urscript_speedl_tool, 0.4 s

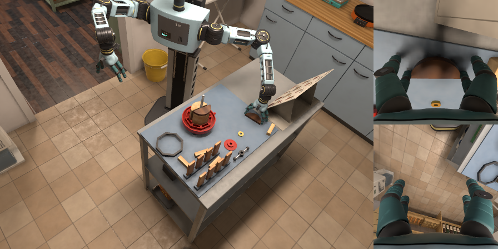R -296 944 1001, 0 100 0, 92 0 -40, 112, tips 19 -66 131, 19 66 131, -19 66 131, -19 -66 131. L 546 1256 1036, -5 100 -5, 78 0 -63, 112, tips 19 72 127, 19 -72 128, -19 -60 132, -19 60 132. Base. Camera 1285, 7 80 60, 100 -9 0

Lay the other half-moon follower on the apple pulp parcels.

speedl(in_tool([0.000, 0.000, 0.000, 0.00, 0.00, 0.00]), a=5) # right
rq_move(0) # right
set_thumb([0.000, 0.000, 0.000]) # right
set_index([0.000, 0.000, 0.000]) # right
set_middle([0.000, 0.000, 0.000]) # right
set_ring([0.000, 0.000, 0.000]) # right
speedl(in_tool([-0.009, -0.002, -0.095, 0.00, 0.00, 0.00]), a=5) # left
rq_move(0) # left
set_thumb([0.000, 0.000, 0.000]) # left
set_index([0.000, 0.000, 0.000]) # left
set_middle([0.000, 0.000, 0.000]) # left
set_ring([0.000, 0.000, 0.000]) # left
set_base([0.000, 0.000, 0.000])
